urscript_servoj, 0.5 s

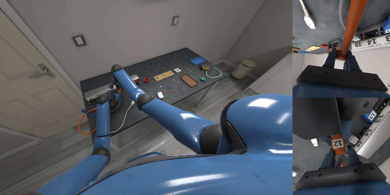R joints -20 54 47 1 -92 57, 705 15 138, 13 7 -99, 60 79 14, 40. L joints -11 17 94 17 -63 -31, 671 39 131, 67 -40 -63, 60 79 14, 33. Torso joints 662. Camera 101 -22 779, 56 -18 -80, -31 -95 0
servoj([-0.3463, 0.9344, 0.8121, 0.0236, -1.5989, 1.0032]) # right
rq_move(146) # right
servoj([-0.1966, 0.2953, 1.6487, 0.2959, -1.0975, -0.5328]) # left
rq_move(165) # left
set_torso([0.662])

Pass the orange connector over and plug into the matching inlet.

servoj([-0.3225, 0.9490, 0.8175, 0.0266, -1.6129, 0.9654]) # right
rq_move(123) # right
servoj([-0.1786, 0.2808, 1.6647, 0.2410, -1.1064, -0.4540]) # left
rq_move(254) # left
